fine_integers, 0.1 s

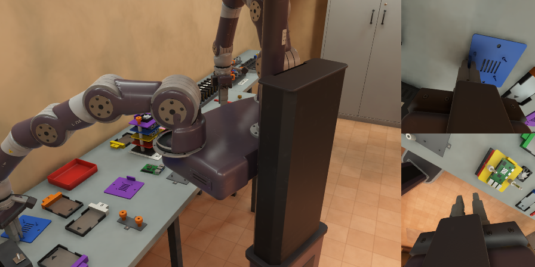R 391 -292 1067, 0 0 -100, 87 -50 0, 21. L 449 547 868, -1 0 -100, 53 -85 0, 5. Base. Camera -508 615 1604, 67 -58 -47, -67 -74 -4
39106,-29234,106748,27172,15759,8,2076,44926,54729,86785,-30170,-8739,98,478,0,0,0

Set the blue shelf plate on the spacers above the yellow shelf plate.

39092,-29242,106752,27179,15762,15,2075,44908,54739,87044,-30163,-8741,76,18,2,-27,0
